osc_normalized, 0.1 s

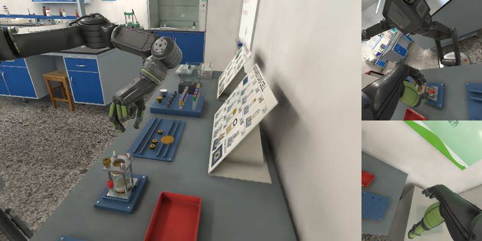R 502 -148 423, 0 0 -100, 100 0 0, 96, tips 15 -12 123, 21 106 124, 4 106 125, -13 107 122, -28 104 102. L 440 336 175, 3 -14 -99, 62 78 -9, 25, tips 15 -27 124, 24 -66 125, 6 -66 125, -10 -40 66, -22 -39 59. Base. Camera 787 -55 467, -38 79 -48, 90 44 1

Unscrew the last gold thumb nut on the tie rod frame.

[0.000, -0.002, 0.000, 0.000, 0.000, 0.000, -1.00, 0.000, 0.000, 0.000, 0.000, 0.000, 0.000, 0.000, 0.000, 0.000, 0.000, 0.000, 0.000, 0.000, 0.000, 0.000, 0.015, -0.144, -0.020, -0.008, -0.002, -0.332, 0.50, 0.000, 0.000, 0.000, 0.000, 0.000, 0.000, 0.000, 0.000, 0.000, 0.000, 0.000, 0.000, 0.000, 0.000, 0.000, 0.000, 0.000, 0.000]
